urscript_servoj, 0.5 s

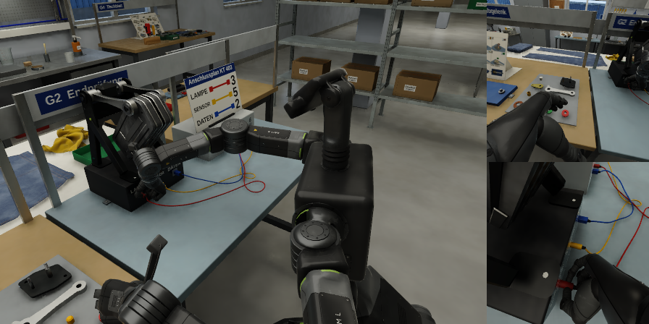R joints 97 4 -97 52 -109 91 -7, 667 -67 45, 56 20 -81, -31 -85 -42, 2, tips 17 34 107, 20 58 109, 6 45 63, -11 43 56, -22 42 51. L joints 89 107 -74 121 -66 48 -147, 379 371 171, 11 -64 -76, -98 -17 0, 96, tips 15 12 123, 21 -106 124, 4 -106 125, -13 -107 122, -28 -104 102. Torso joints 238. Base. Camera 20 753 757, 27 -82 -50, -95 -31 0
servoj([1.6941, 0.0640, -1.6997, 0.9148, -1.9105, 1.5915, -0.1168]) # right
rq_move(250) # right
set_thumb([0.017, 0.034, 0.107]) # right
set_index([0.020, 0.058, 0.109]) # right
set_middle([0.006, 0.045, 0.063]) # right
set_ring([-0.011, 0.043, 0.056]) # right
set_little([-0.022, 0.042, 0.051]) # right
servoj([1.5613, 1.8720, -1.2951, 2.1159, -1.1566, 0.8359, -2.5655]) # left
rq_move(0) # left
set_thumb([0.015, 0.012, 0.123]) # left
set_index([0.021, -0.106, 0.124]) # left
set_middle([0.004, -0.106, 0.125]) # left
set_ring([-0.013, -0.107, 0.122]) # left
set_little([-0.028, -0.104, 0.102]) # left
set_torso([0.238])
set_base([0.000, 0.000, 0.0000])

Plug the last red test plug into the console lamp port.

servoj([1.6930, 0.0610, -1.7000, 0.9043, -1.9123, 1.5865, -0.1235]) # right
rq_move(218) # right
set_thumb([0.018, 0.025, 0.107]) # right
set_index([0.017, 0.066, 0.108]) # right
set_middle([0.007, 0.043, 0.068]) # right
set_ring([-0.010, 0.041, 0.059]) # right
set_little([-0.021, 0.040, 0.053]) # right
